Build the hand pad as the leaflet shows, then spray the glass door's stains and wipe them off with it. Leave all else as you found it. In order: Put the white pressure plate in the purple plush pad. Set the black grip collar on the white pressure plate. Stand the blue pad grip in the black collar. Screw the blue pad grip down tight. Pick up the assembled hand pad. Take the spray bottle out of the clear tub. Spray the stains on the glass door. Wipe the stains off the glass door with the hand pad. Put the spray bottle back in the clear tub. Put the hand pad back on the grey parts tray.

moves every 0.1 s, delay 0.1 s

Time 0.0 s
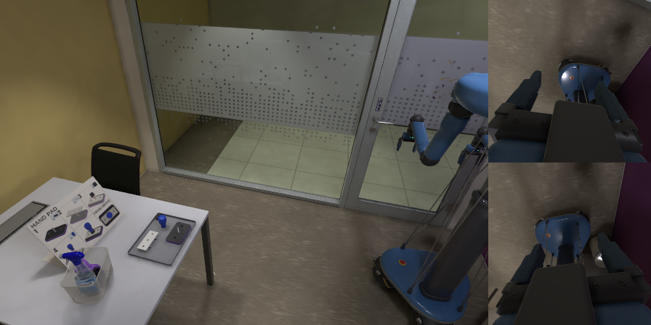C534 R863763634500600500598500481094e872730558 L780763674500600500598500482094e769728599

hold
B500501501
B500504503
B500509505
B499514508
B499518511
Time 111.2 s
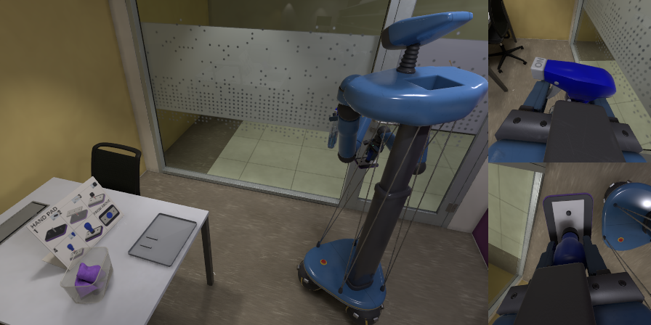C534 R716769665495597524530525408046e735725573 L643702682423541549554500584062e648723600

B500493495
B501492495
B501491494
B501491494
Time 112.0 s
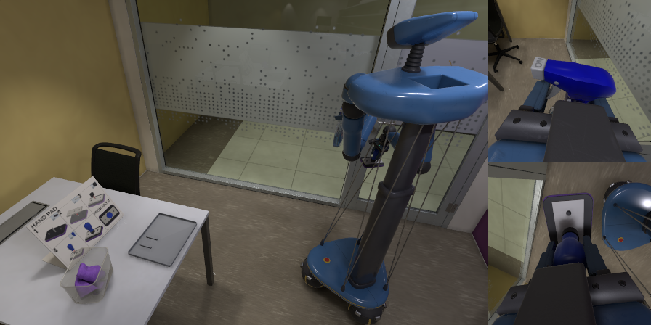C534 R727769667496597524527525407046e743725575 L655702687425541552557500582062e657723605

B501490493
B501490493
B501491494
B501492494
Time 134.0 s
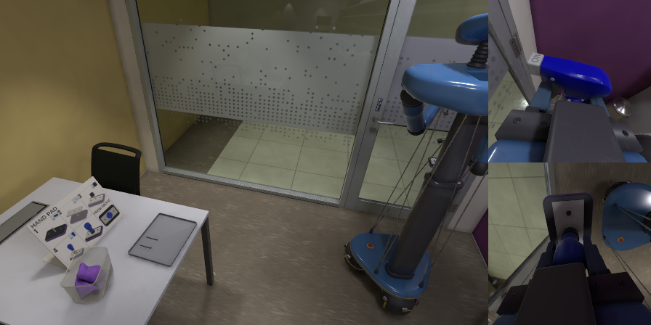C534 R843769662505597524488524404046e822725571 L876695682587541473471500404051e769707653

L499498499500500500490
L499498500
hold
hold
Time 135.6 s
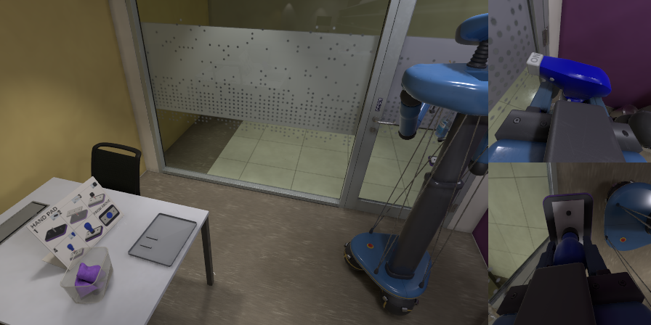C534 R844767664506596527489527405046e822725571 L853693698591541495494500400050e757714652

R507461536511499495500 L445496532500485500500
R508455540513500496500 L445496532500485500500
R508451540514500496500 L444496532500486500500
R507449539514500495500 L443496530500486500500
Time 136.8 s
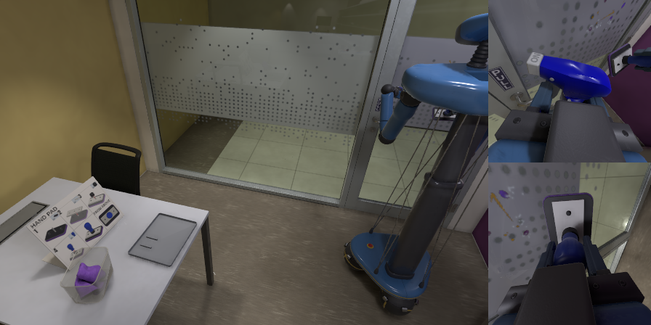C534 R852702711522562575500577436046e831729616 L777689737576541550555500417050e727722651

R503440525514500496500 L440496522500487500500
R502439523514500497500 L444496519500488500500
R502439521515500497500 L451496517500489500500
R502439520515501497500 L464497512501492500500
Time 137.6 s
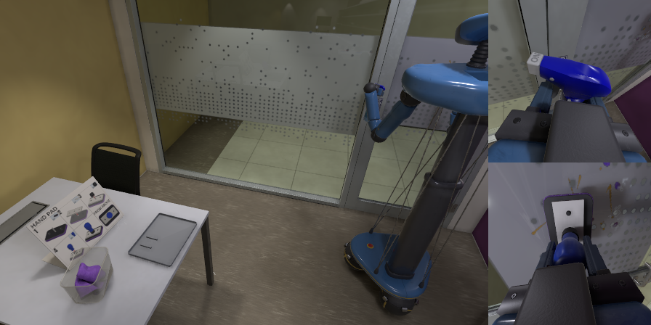C534 R854645731528520594509597477046e836710657 L743687750561540568574500433050e716721655

R501437511515501498500
R501446513513501498500
R503459516510500499500
R505477519506500499500
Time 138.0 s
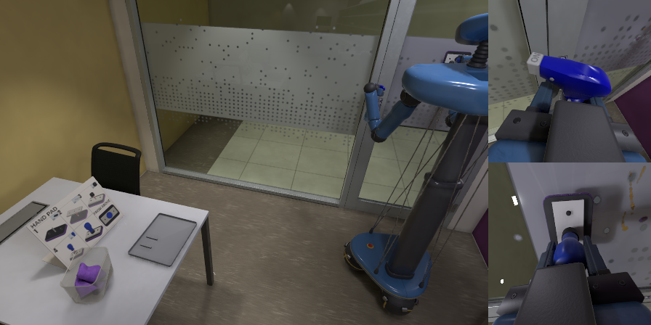C534 R855623737529503596511599493046e836701667 L743687750561540568574500433050e716721655

R506492519
R505498514
R503499508
R501499503
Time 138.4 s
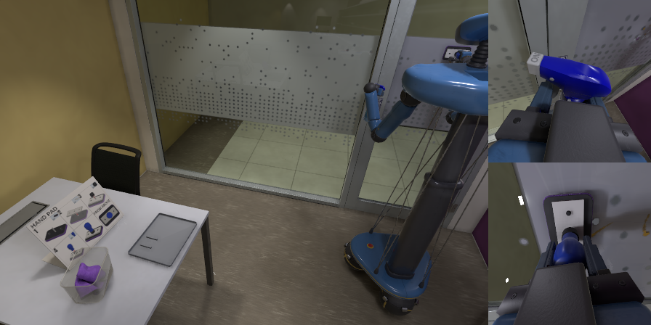C534 R857620745529500596511599496046e838697670 L743687750561540568574500433050e716721655

hold
R500499499
hold
hold
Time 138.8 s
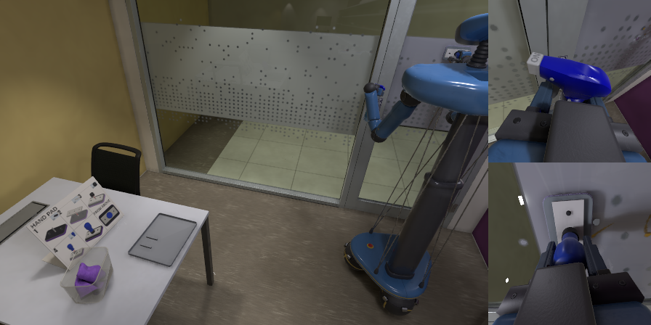C534 R857620745529500596511599496046e838697670 L743687750562540568574500433050e716721655

hold
hold
R500498498
hold
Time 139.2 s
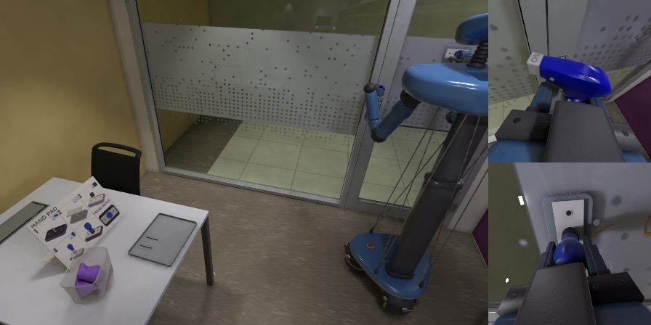C534 R857620745529500596511599496046e838697671 L743687750561540568574500433050e716721655

hold
hold
R500499499
R500499500
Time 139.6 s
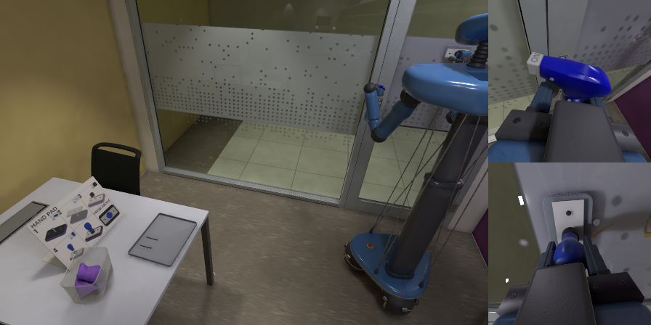C534 R858619745529500596511599496046e838697671 L743687750561540568574500433050e716721655

R500499501
R500499501
R501504501
R502514501
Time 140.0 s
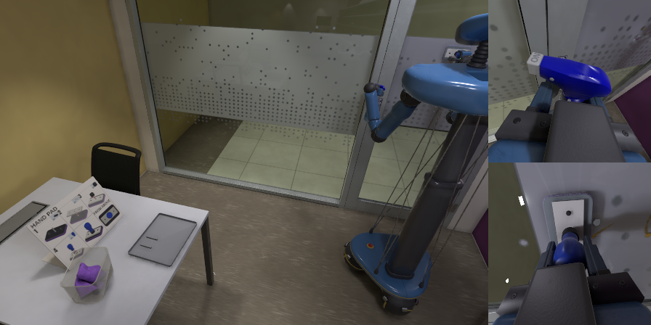C534 R858619745530500595511599497046e838697671 L743687750562540568574500433050e716721655

R503525501
R503533502
R502539502
R501544502
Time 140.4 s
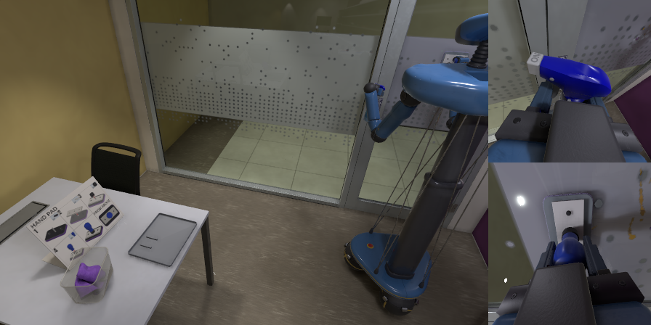C534 R858631745530499595512599497046e837705663 L743687749562540568574500433050e716721655

R501548503
R501549503
R501549503
R501549503
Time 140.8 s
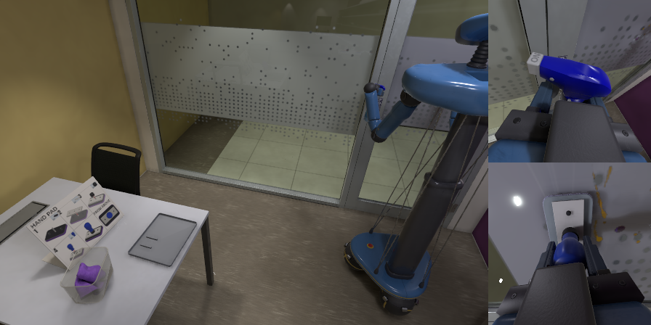C534 R858654745530499595512599497046e835719643 L743687749562540568574500433050e716721655

R501549504
R501550504
R501550504
R501550504 L501500502
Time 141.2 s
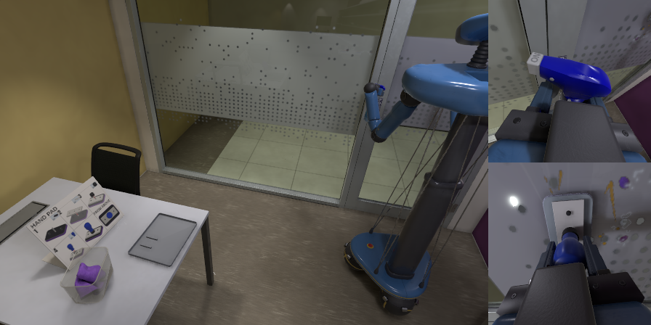C534 R858672745530499595512599497046e833725632 L743687749562540568574500433050e716721655

R501550504
R502550505
R503550504
R504550504
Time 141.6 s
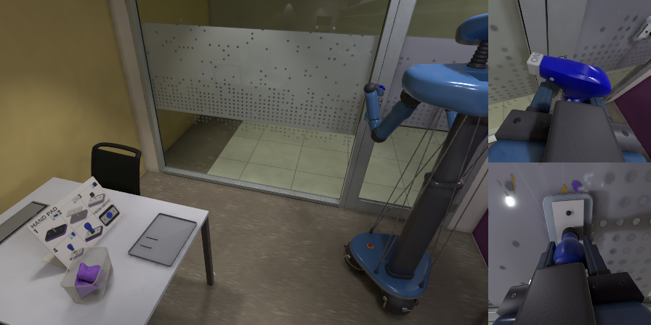C534 R858695745530499595512599497046e831729617 L743687749562540568574500433050e716721655

R513543501
R528533497
R540519494
R546507492
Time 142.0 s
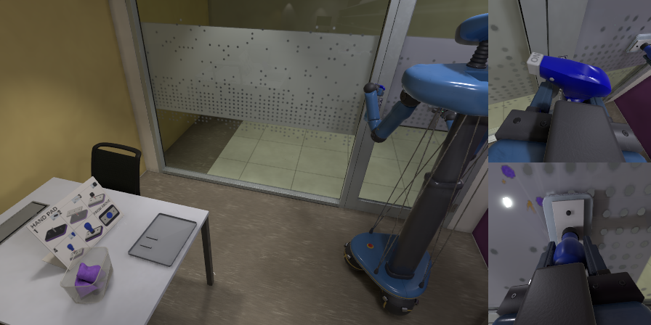C534 R868709742529499596512599497046e832730611 L743687749562540568574500433050e716721655

R544490492
R534473495
R522459499
R510452502
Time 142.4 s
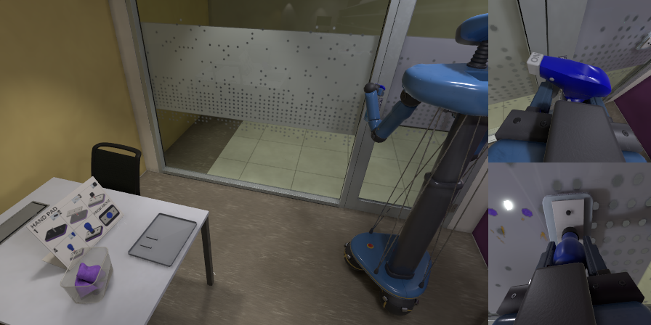C534 R880702738529500596511599497046e834729612 L743687749562540568574500433050e716721655

R504450504
R502450504
R502450504
R502450504
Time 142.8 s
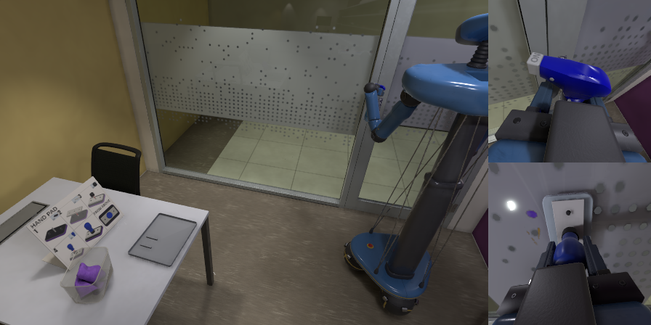C534 R882679738529500596512599496046e839727623 L743687749562540568574500433050e716721655

R502450504
R502450504
R502451504
R501453504
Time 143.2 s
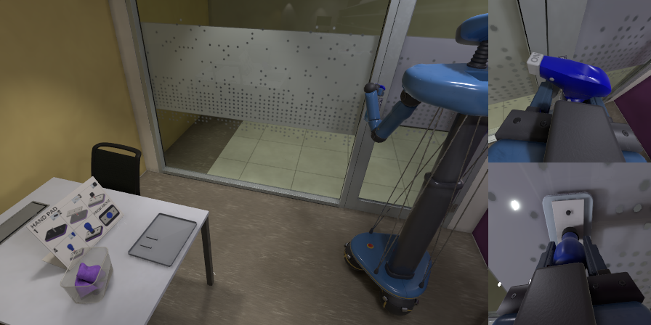C534 R882661738529500596512599496046e843723633 L743687749561540568574500433050e716721655

R501460504
R501470504
R502482504
R502491504
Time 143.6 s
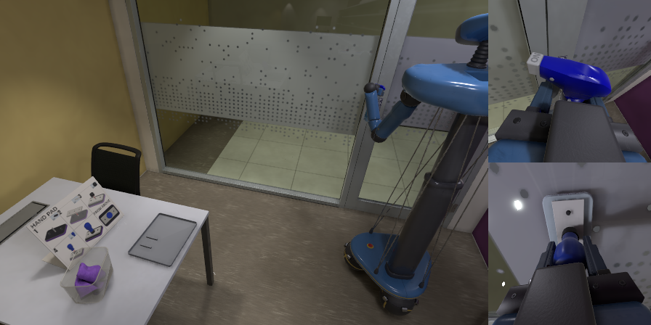C534 R882645738529500596512599497046e849715646 L743687749562540568574500433050e716721655

hold
hold
R498499493 L509506497499505500500
R494500481 L518513492499511500500
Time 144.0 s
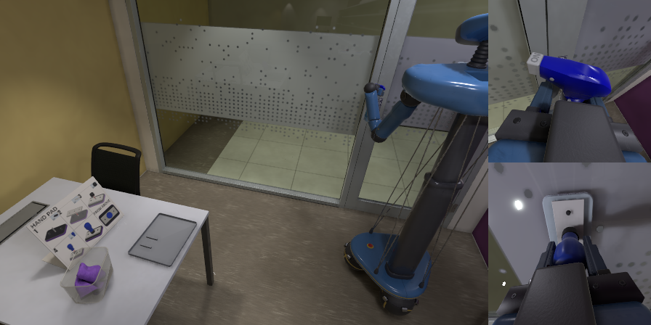C534 R882645737529500596512599497046e849715647 L743687749562540567573500432050e716721655

R489508468498500501500 L526520485500518500500
R487517461496499502500 L531525478500523500500
R486534468491499504500 L532528472500526500500
R487551479487499505500 L529529468500527500500
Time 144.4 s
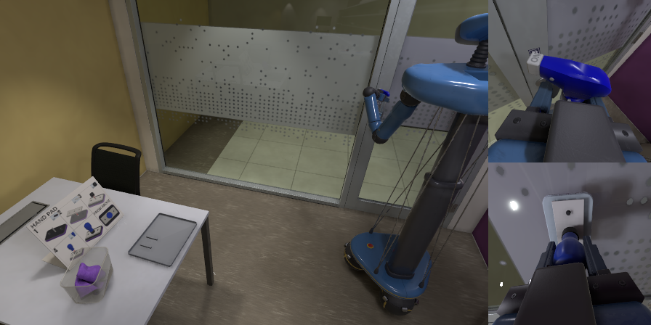C534 R877651725529506596509599491046e847720640 L756698743579540546551500414050e717722652

R487559484485499506500 L525531467499528501500
R487561485484499506500 L520531468499528501500
R487559484484499506500 L513526471500525500500
R486557481485499505500 L508521475500520500500
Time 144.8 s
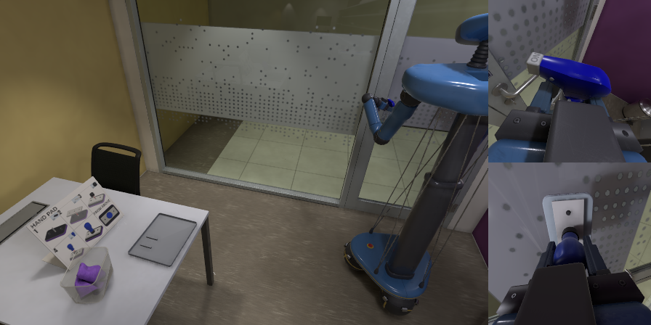C534 R870681716525534591499594465046e838727622 L766713727591540506507499400050e719723651

R485556478485499505500 L504515481500514501500
R484556476484499505500 L501508488500509501500
R484555474484499505500 L500503494
R485554474485499504500 L500500498500501500500
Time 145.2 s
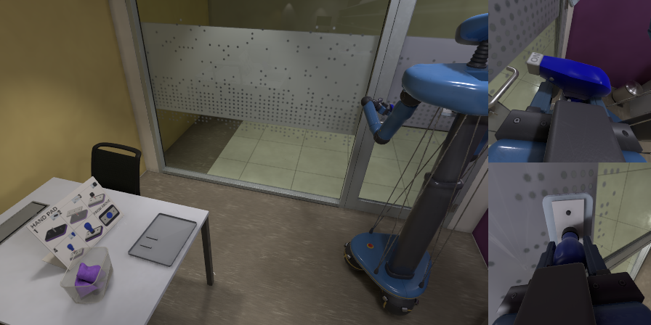C534 R863706706520556580493582444046e831730607 L768717721591541492492499400050e719722651

R485553473485499504500
R484553471484499504500
R484552469484499504500
R484550467484498504500
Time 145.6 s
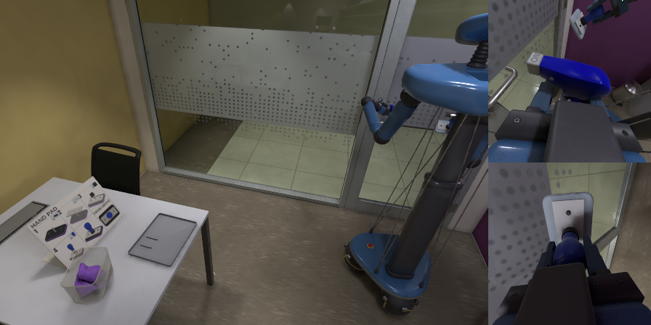C534 R857727696516573567489568428046e827730596 L768718721591541492492499400050e719722651

R484549465484498504500
R484548464484499503500
R484547462484499503500
R484545462485498503500
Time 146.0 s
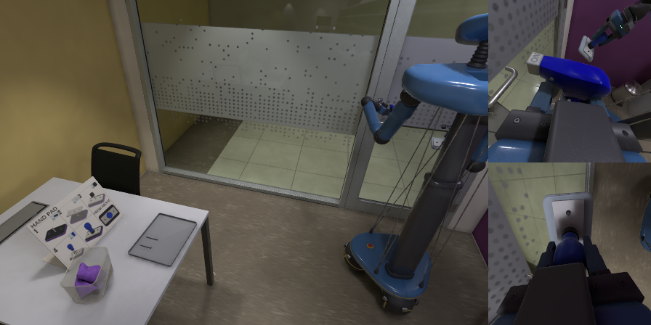C534 R850749680510588547488548413046e824728583 L768717721591541492492499400050e719722651

R486540464486499502500
R489533468487499502500
R492523477491499501500
R494514485494499501500
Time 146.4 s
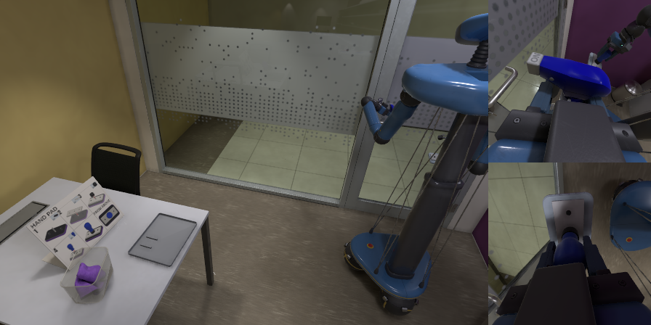C534 R844767665506596527488528405046e822725572 L768717721591541492492499400050e719722651

R497506493
hold
R500499499
hold
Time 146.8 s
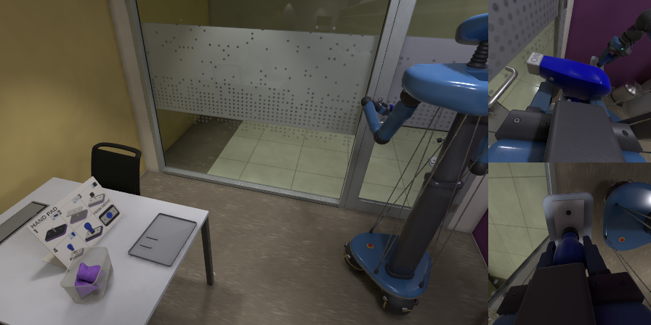C534 R843769663505597524489525404046e822725572 L768717721591541492492499400050e719722651

hold
B500501500
B500503501
B499506502
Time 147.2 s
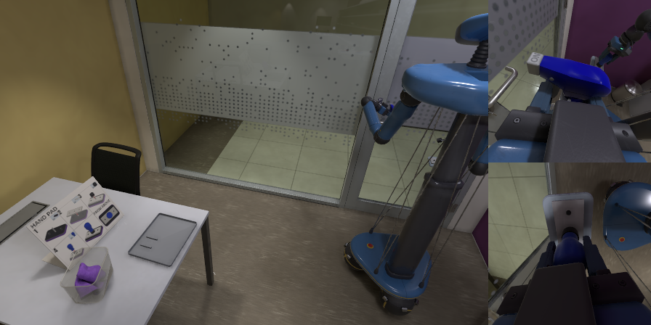C534 R843769663505597525489525404046e822725572 L767717721591541492492499400050e719722651

B499508504
B498510504
B498512505
B498515506
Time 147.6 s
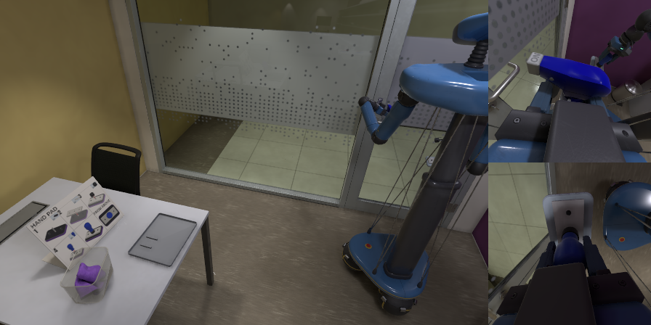C534 R838769664505597525490525404046e819725572 L762718721591541493493499400050e715722651

B498517507
B497518507
B497520508
B497523510
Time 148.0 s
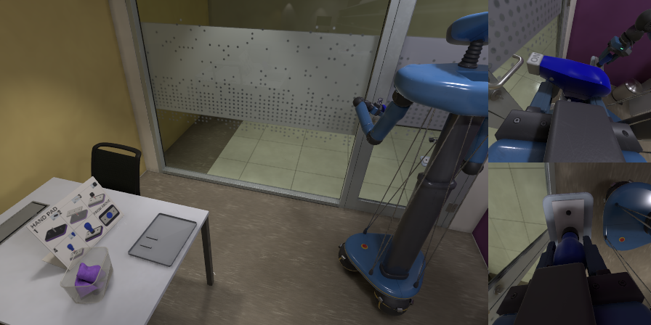C534 R829769665504597525492525404046e812725573 L752718721591541495495499400050e707722649

B496525511
B495527511
B495529511
B496531512
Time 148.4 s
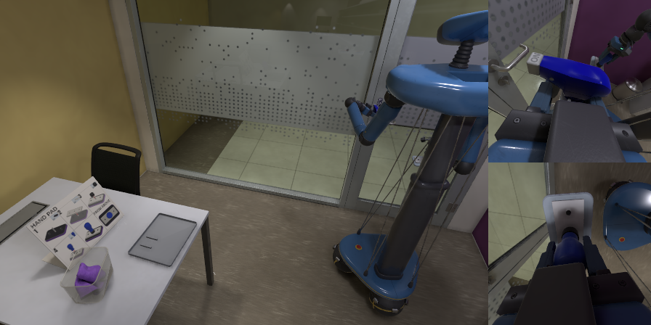C534 R813769667504597525495525403046e798725574 L733717719591541499499499400050e690722646

B495532514
B495534514
B494536515
B494539516
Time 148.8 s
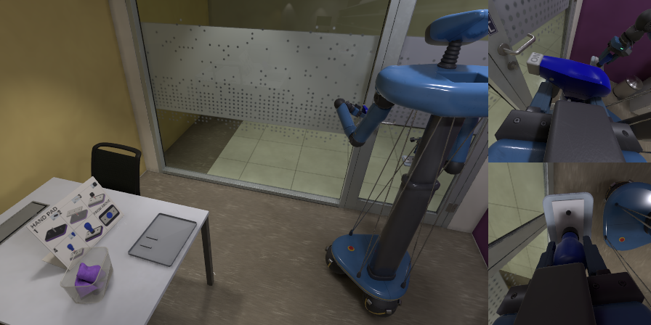C534 R797769668503597525499525403046e788725574 L715718717591541502502499400050e677722643

B494540516
B494541516
B493543518
B493544519
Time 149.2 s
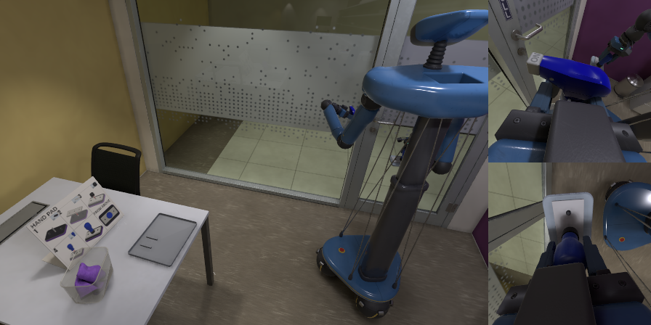C534 R774769668501597525504525403046e770725575 L691717714591541507508499400050e657722638

B493546519
B492547519
B492548519
B492550520
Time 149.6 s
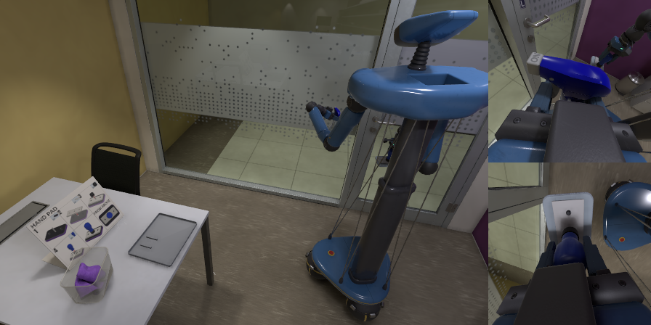C534 R749769667500597525510525404046e751725574 L663718708590541512513499401050e634722630

B492551521
B491552521
B491553522
B491554522
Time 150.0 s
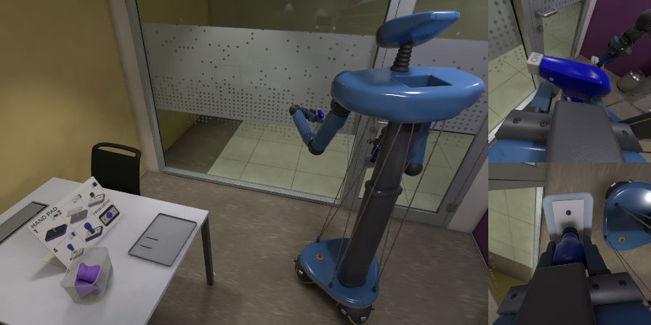C534 R717769664498597525517525405046e723725570 L628718698589541519521499402050e602722617

B492554522
B491555523
B491556523
B491557523
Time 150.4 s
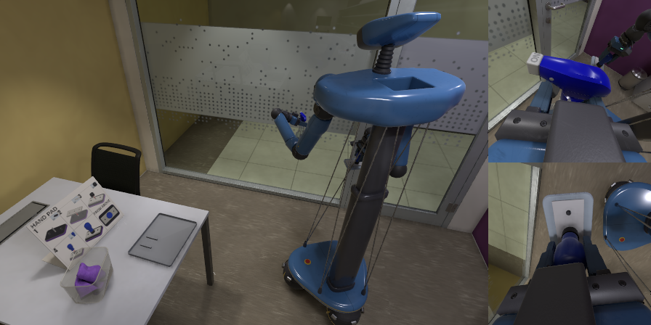C534 R691769660496597525522525406046e706725567 L600718688588541524527499404050e582722608

B491557523
B490558524
B490558524
B490558524
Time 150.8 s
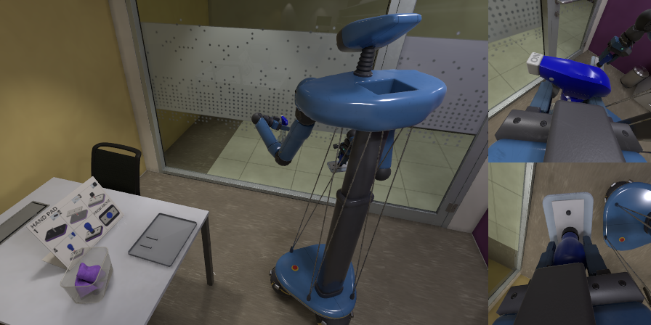C534 R656769651495597524530525408046e676725559 L563718672586541531534499406050e549722588

B490558524
B491558524
B491559524
B490559524
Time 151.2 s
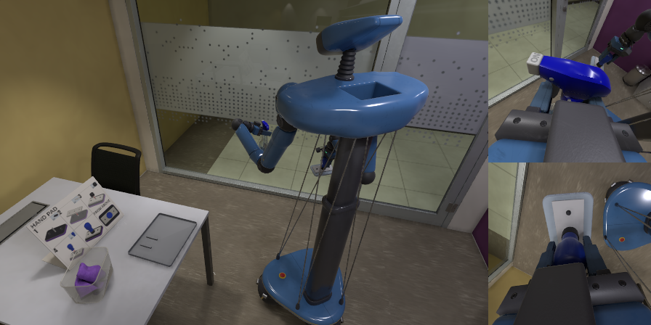C534 R625769641493597524537525410046e652725551 L531717655583541537541499409050e523722570

B490558524
B491558524
B491558524
B490557523
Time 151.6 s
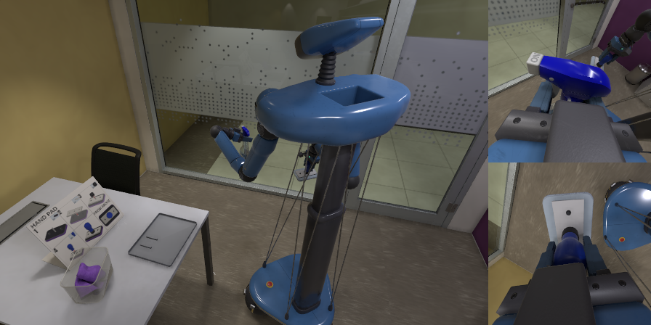C534 R596769628491597523543525413046e628725541 L500717635580541544548499412050e499722551

B490557523
B491556523
B491555523
B491555523
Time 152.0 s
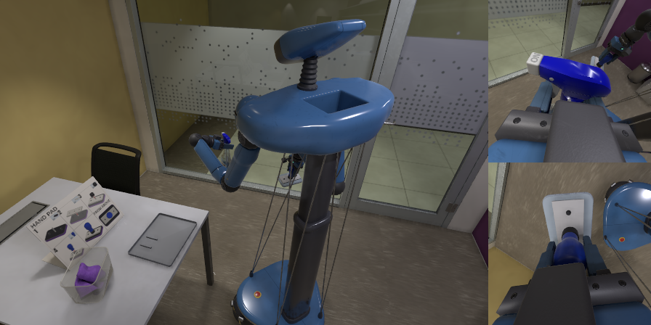C534 R568769614489597523550525417046e607725529 L473718614577541549554499416050e477722530

B491555522
B492553522
B492552521
B492551521
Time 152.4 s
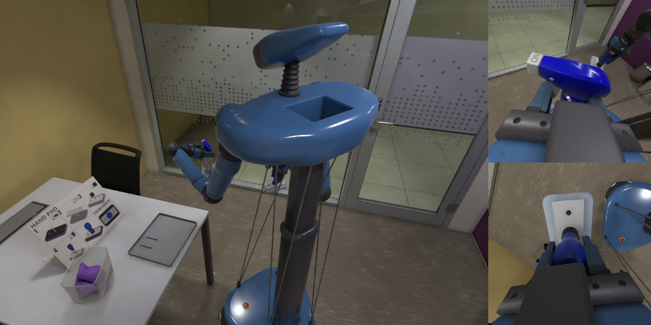C534 R545769601488597522554525420046e592725520 L450718595574541554559499419050e462722514

B492550520
B492549520
B492547519
B492546519
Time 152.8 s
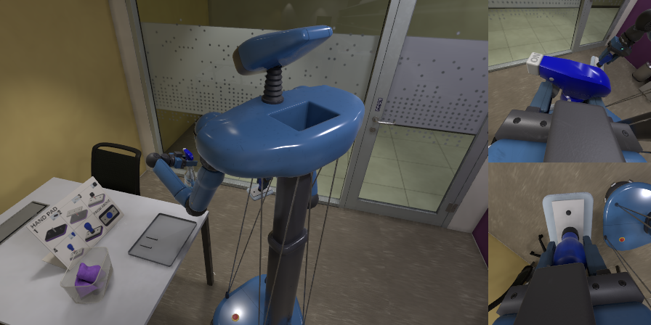C534 R520769584486597521560525424046e570725504 L426718572570541559565499424050e441722488

B493545519
B493544518
B494542517
B494540516
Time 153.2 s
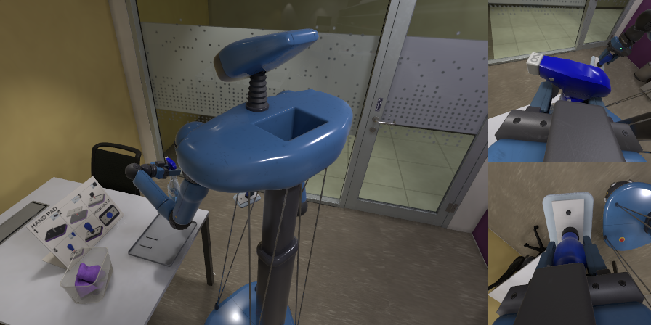C534 R501769569485597520564525427046e555725493 L407718551567541563569499427050e427722469

B494538516
B494536515
B495535514
B495534514
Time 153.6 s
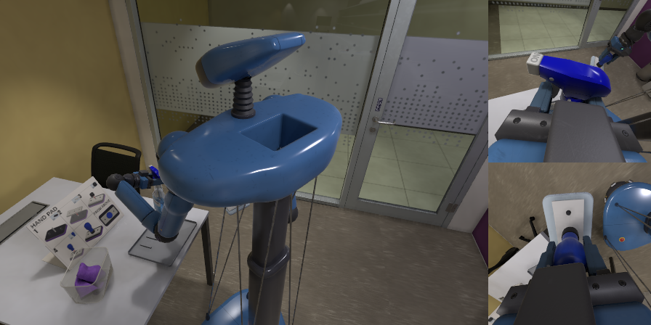C534 R486769556484597520567525430046e543725482 L393717534564541566572499431050e417722453

B495532513
B495529512
B496527511
B496526511
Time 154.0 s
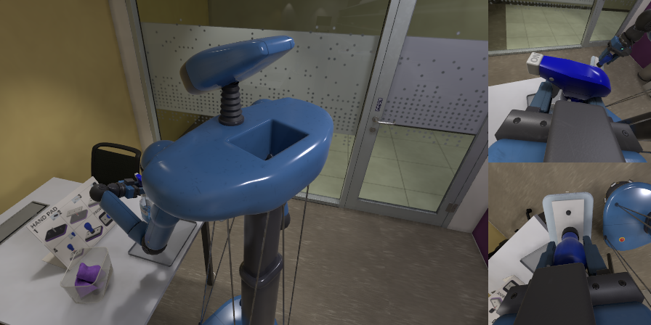C534 R474769544484597519570525433046e534725473 L382718519561541568575499434050e409722439

B496524510
B497521509
B497519508
B498517507
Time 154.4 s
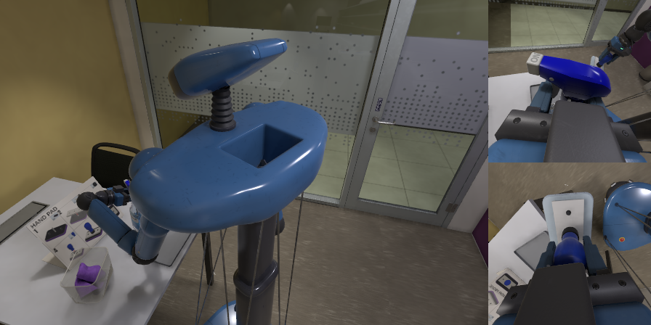C534 R466769537483597519572525435046e529725467 L375717509559541570576499435050e404722430

B498515506
B498513505
B498511504
B499509503
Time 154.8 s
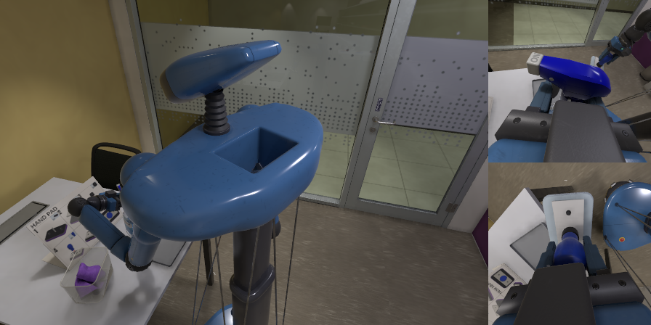C534 R461769531483597518573525436046e525725463 L370718502558541571577499437050e401722423

B499506503
B499504502
hold
hold
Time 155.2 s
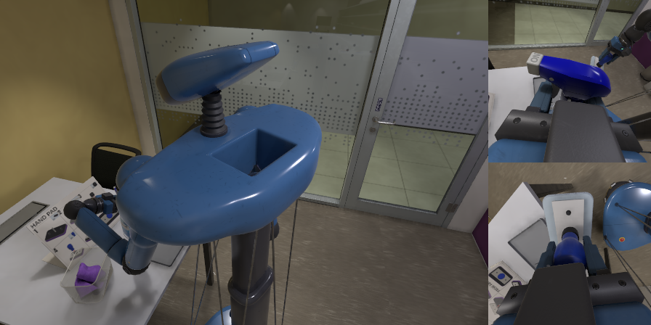C534 R458769529483597518573525437046e523725460 L368717498557541571578499437050e399722420

hold
hold
hold
hold
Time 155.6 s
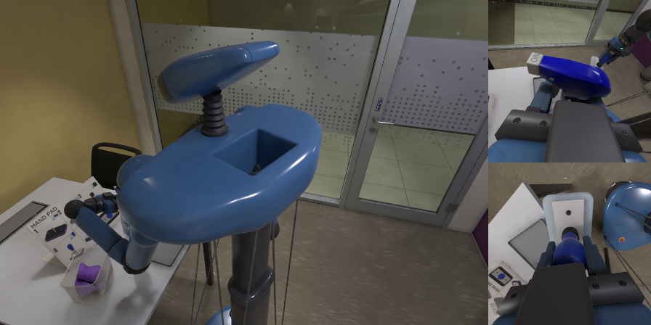C534 R459769529483597518573525437046e523725460 L368717499557541571578499437050e399722420

R490502501499497499500 L490498492500495500500
R477506503499493497500 L479497484500489500500
R464510506498489496500 L467497475500484500500
R455514507497487495500 L458497468500480500500
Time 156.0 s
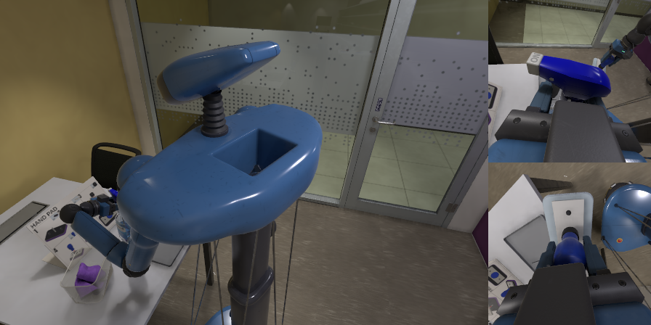C534 R450772530485598515580521444046e517728469 L360717493546541579586499449050e400723416

R449516508496485494500 L453497462500478501500
R447516508496484494500 L452496459500479501500
R446515508497483494500 L453496458500479500500
R447515508497483494500 L455496457500479500500
